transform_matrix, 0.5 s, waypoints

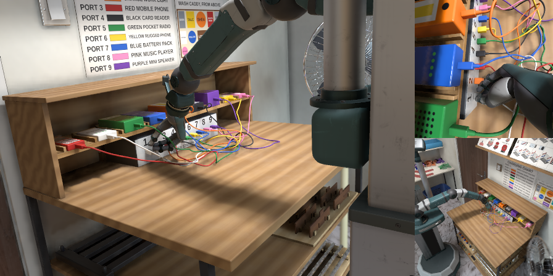R 148 788 841, -42 72 -54, 68 -15 -72, 3, tips 15 37 124, 24 57 125, 6 54 125. Base. Camera -566 7 1117, 75 61 -25, 61 -79 -8
matrix: 0.604 0.675 -0.423 0.148 0.673 -0.148 0.724 0.788 0.426 -0.723 -0.544 0.841; gripper: 0.003; thumb: 0.015 0.037 0.124; index: 0.024 0.057 0.125; middle: 0.006 0.054 0.125
base: 0.000 0.000 0.000

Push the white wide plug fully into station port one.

matrix: 0.603 0.678 -0.420 0.147 0.671 -0.148 0.726 0.790 0.430 -0.720 -0.544 0.839; gripper: 0.006; middle: 0.007 0.061 0.128
